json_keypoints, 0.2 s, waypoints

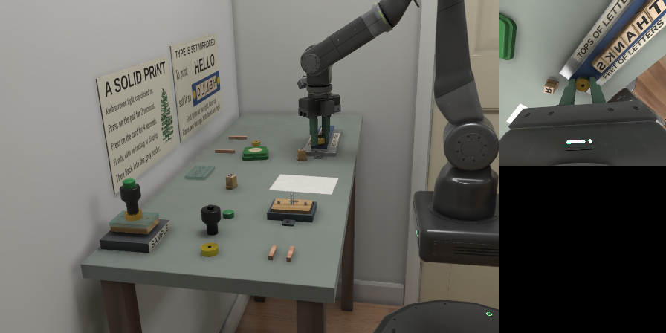R 428 -103 43, 0 0 -100, -72 -69 0, 26. Base. Camera 289 1219 441, 24 -91 -33, -97 -23 -6
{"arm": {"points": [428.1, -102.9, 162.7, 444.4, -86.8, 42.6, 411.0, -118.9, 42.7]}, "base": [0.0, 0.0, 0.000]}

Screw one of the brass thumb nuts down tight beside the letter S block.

{"arm": {"points": [429.0, -103.0, 162.4, 448.0, -96.5, 42.4, 409.1, -109.0, 42.5]}, "base": [0.0, 0.1, 0.000]}
